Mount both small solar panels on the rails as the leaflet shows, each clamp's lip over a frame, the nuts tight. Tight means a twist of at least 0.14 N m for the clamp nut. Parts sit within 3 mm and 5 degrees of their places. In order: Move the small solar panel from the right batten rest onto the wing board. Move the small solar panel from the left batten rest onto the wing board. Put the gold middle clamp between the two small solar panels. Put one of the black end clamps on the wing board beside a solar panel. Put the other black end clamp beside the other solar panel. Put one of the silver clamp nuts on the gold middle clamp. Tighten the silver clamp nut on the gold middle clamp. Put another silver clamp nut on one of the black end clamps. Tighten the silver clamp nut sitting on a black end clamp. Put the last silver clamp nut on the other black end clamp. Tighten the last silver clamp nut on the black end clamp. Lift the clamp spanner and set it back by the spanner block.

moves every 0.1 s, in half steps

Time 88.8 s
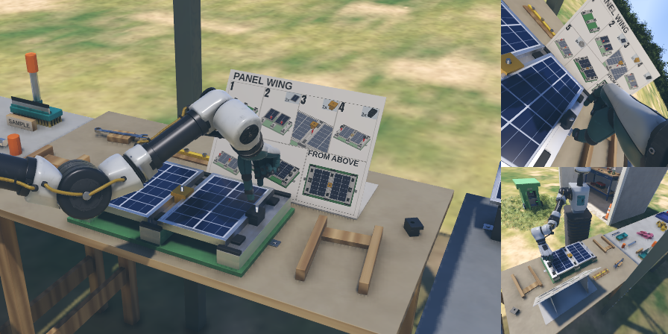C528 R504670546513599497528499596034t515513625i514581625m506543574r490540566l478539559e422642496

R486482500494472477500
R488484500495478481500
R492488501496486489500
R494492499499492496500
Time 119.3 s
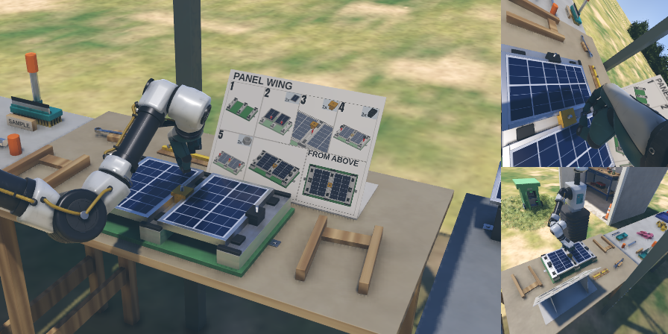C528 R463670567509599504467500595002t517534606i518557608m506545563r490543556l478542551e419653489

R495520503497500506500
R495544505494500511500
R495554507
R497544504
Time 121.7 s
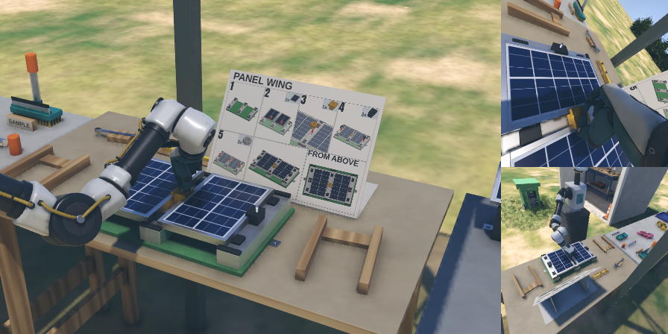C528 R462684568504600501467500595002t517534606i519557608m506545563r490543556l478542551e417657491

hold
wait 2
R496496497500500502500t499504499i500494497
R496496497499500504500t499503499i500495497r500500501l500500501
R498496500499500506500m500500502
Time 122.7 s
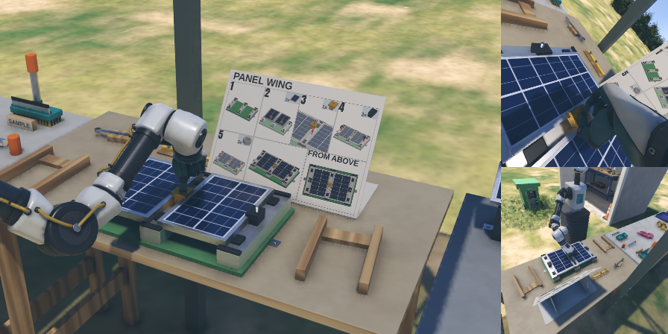C528 R462684568500600500493500600002t517534606i518558608m506545565r490542558l479541553e415659488

R499498496500616498500i502492496m500500499l500501499
R499498496500618498500t501506497i502491495r500501498
R497498493500620498500t501507497m500500498l500501499
R497498493500622500500
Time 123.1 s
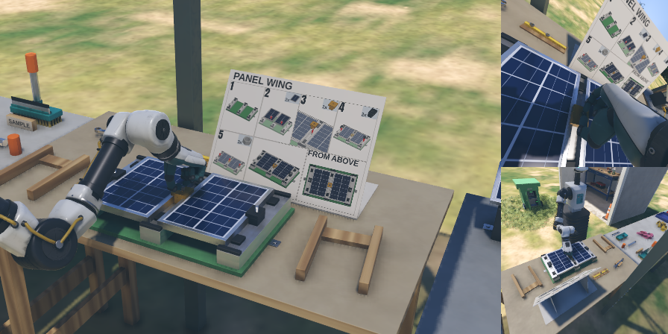C528 R462684567499600500573500568002t517534606i519558608m506545563r490543556l478542552e404669490

R495498495498626500500l500500499
R495498495498626500500
R493498495498624498500t500506498i501492496
R493498495498590498500t500503499i500496498
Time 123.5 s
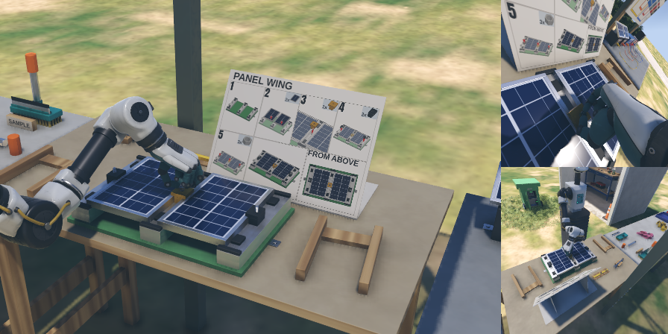C528 R462683566500600501600500492002t518534606i519558608m506545563r490543556l478542551e391670509

R494498497498544498500t500499500i500501500l500500501
R496498497498514500500t500497501i500503500
R496498497t500495501i500505500
Rt500495501
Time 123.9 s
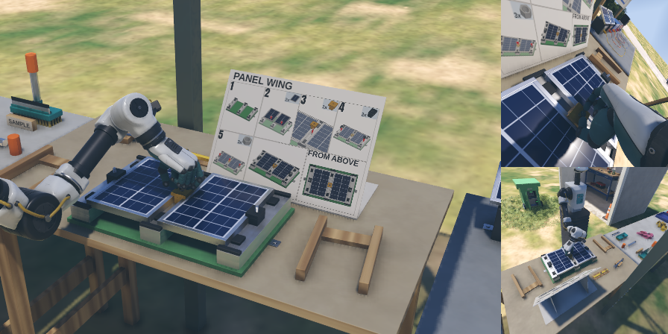C528 R462684566500600500598500480008t517530607i519561608m506545563r490543556l478542552e390668514

Rt500499499i500504499m500499504r500499502l500500501
Ri499502499m500498507r500498506l501498505
Ri499501500m500498507r500499505l501499504
Rm500500506
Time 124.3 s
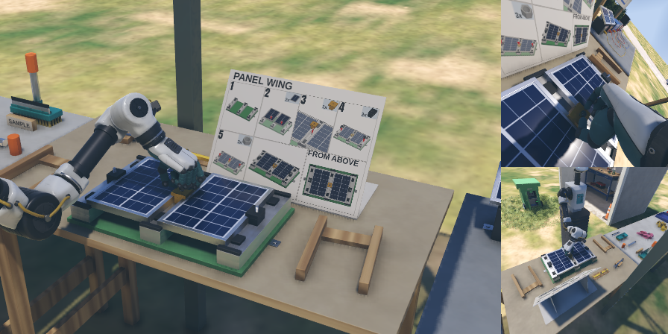C528 R461684566500600500598500480008t518530606i518564608m506543570r490541561l478540556e390668514

R498496498500486500500m500501505r500500502l501499503
R498496498500444500500
R498498498500404500500r500500502l500499503
R498496498500382500500r500500502
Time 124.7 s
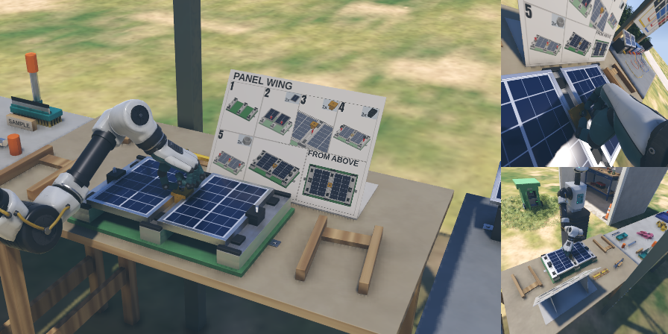C528 R462684566500600499597501523008t518530606i518564608m507544574r490541564l479539559e392671506

R498496500502376500500
R498494502502378500500r500499502
R498496502502380500500
R497494504502382502500
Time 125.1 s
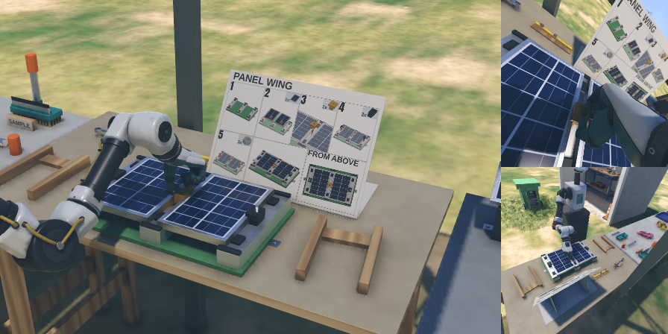C528 R462684566500600499550501587008t518530606i518564608m507544574r490540566l478539559e405669489

R498496502502382502500
R498494502504386503500
R498496502504390503500t500503501i500496500
R496496501504420503500t500505501i501495500
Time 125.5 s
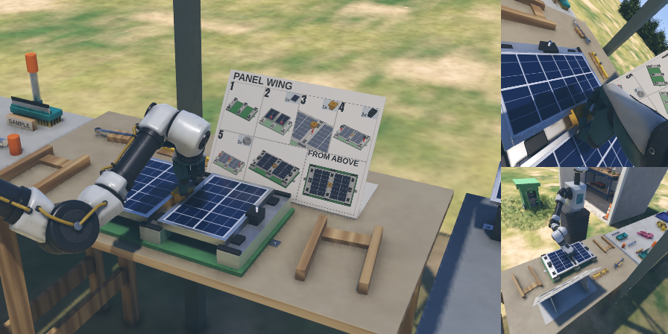C528 R462684567500600499485501599008t518531606i518563608m507544574r490540566l478539559e416659488

R496498501504458501500t500504500i501495500
Ri501494500
R499496496500498500500t500498499i500499499
Rt500500498i500497497m500500499r500500499l501500499
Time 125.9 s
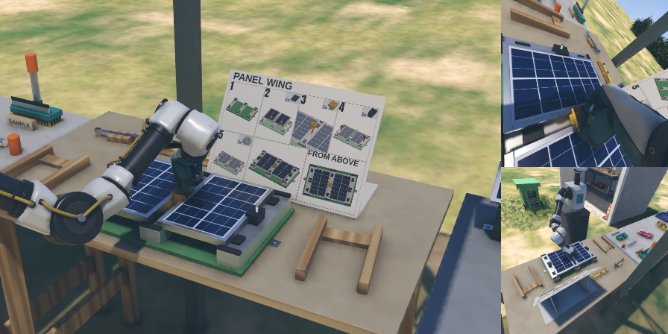C528 R462684567500600500467500594003t517534607i518560609m507544574r490540566l478539559e417656491

R498498498500504500500t501503497i501494496m500500497r500500497l501500497
R498498498500536500500t501505497i502493496
R499496496498576500500t500505499i501493497m500500497r500500497l501500497
R497496495500604500500t500505499i501493497m500500497r500500497l501500498
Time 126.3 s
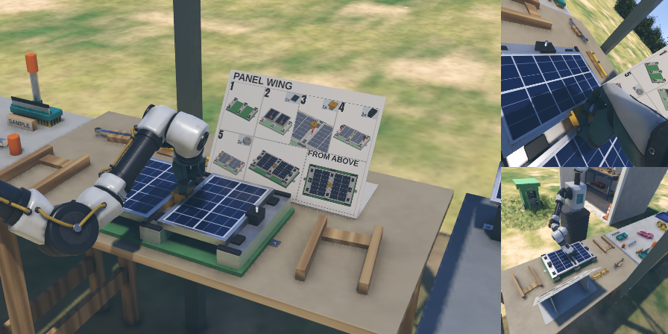C528 R462685567499600499489500599001t518535605i519559607m507544571r490540563l479539556e415659487

R496496497500614498500m500500497l500500498
R496496497500618498500m500500497r500500497l500500498
R496496497500618498500m500500497l500500498
R496498497500620498500t501504498m500500497r500501497l500501498
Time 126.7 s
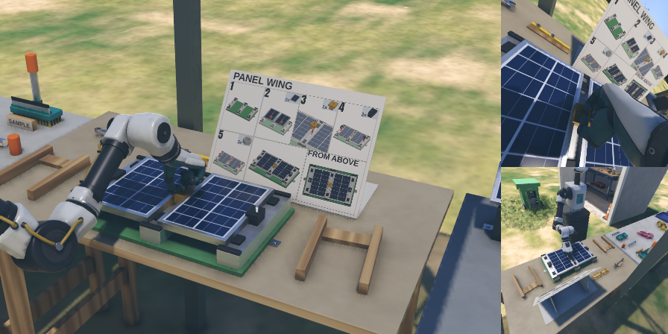C528 R461685567499600500569500572001t517536605i518559608m507544566r491540559l479539553e404670489

R496496497500622500500m500500497l500501498
R494496497498624500500
R494496499498626498500m500501498r499501499l500501499
R494496499498604498500t500502499i500496498m500500499
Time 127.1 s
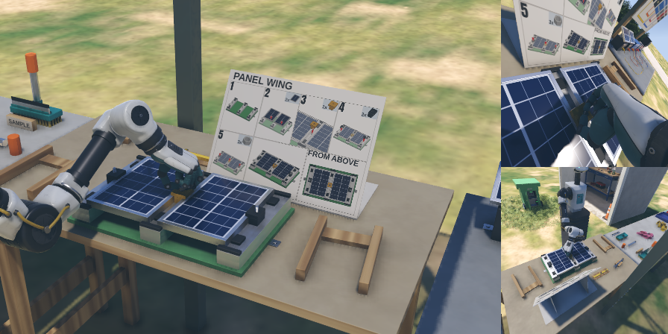C528 R461685567499600501600501498001t518535605i518558608m507544563r490541557l479541552e391671507

R494494499498562498500t500501500i500499500m500500501r500500501l500500501
Rt500498500i500502500r501499501l500499501
Rt500496502i500504500
R496496497500480498500t500496500
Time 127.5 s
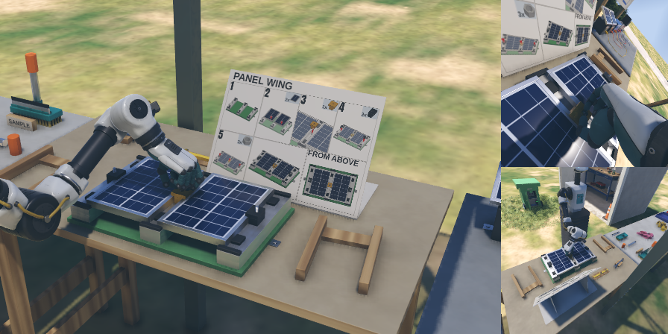C528 R461685567500600500598500482006t518532606i518562608m507544565r491541558l478540552e390668514

R498496500500438500500t500498500
R500496498500398500500
R500494498500380500500i500501500m500499502r500500501l501500501
R500494498502378500500m500499505r499500503l501499504
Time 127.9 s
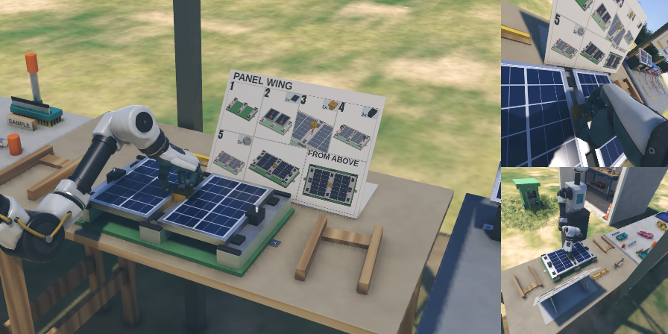C528 R461685566500600499593501538007t518531606i518563608m507544565r491540558l478540553e395672501

R500494500502380500500r499500503
R498496502502380500500t500499501m500500504r499500503l500500503
R498494502504382501500m500500504r500500503l500500503
R498494502504384503500r500500503l500500502
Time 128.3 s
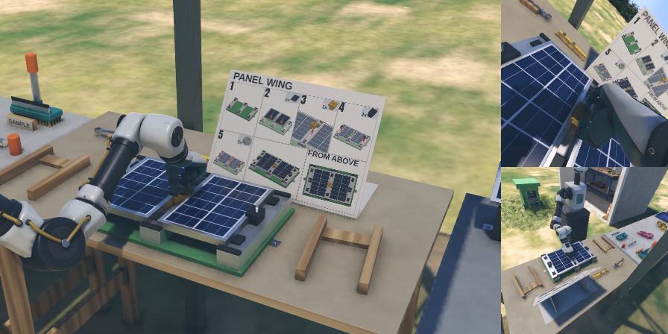C528 R462685567500600499527501596008t518530606i518564608m507543572r490540563l479539558e409666486

R500494500502386502500m500500503l500500502
R498494502502394502500t500505500i500495500r500500503l500500502
R498494502504428501500r500500502
R496496499504468501500i500495500
